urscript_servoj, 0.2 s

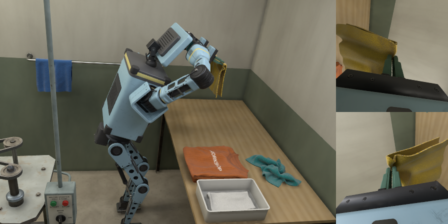R joints 153 30 -88 113 68 -90 -8, 497 -93 1379, 91 -1 -41, -41 -1 -91, 4. L joints 136 26 -68 111 57 -102 -16, 501 79 1380, 91 -3 -40, 40 -2 92, 5. Torso joints 460. Base. Camera -296 -1772 1981, 25 84 -47, 97 -22 11
servoj([2.6722, 0.5233, -1.5290, 1.9657, 1.1931, -1.5640, -0.1433]) # right
rq_move(245) # right
servoj([2.3748, 0.4478, -1.1928, 1.9447, 1.0023, -1.7785, -0.2825]) # left
rq_move(244) # left
set_torso([0.460])
set_base([0.000, 0.000, 0.0000])

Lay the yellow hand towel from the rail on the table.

servoj([2.6741, 0.5206, -1.5282, 1.9655, 1.1947, -1.5674, -0.1398]) # right
rq_move(255) # right
servoj([2.3753, 0.4506, -1.1909, 1.9489, 1.0039, -1.7789, -0.2833]) # left
rq_move(255) # left
set_base([0.007, -0.006, -0.0488])
